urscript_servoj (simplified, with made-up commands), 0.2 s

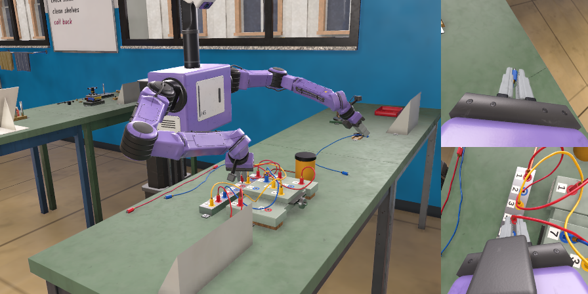R joints 62 66 93 132 -66 -65 -37, 303 -89 67, -21 56 -80, 94 35 0, 12. L joints 80 73 86 92 -116 -73 -75, 603 529 113, 50 46 -74, 73 -68 7, 12. Torso joints 831. Base. Camera 958 -1341 605, -49 82 -29, 86 50 -3
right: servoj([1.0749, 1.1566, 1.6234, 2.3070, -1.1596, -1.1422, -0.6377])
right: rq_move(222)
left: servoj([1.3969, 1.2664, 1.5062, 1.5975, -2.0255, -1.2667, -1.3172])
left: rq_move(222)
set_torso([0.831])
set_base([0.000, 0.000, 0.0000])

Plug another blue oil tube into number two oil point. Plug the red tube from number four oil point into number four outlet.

right: servoj([1.0743, 1.1573, 1.6235, 2.3073, -1.1605, -1.1412, -0.6385])
right: rq_move(255)
left: servoj([1.4486, 1.2414, 1.4993, 1.7199, -1.8475, -1.4555, -1.1914])
left: rq_move(255)
set_base([0.000, 0.000, -0.0005])
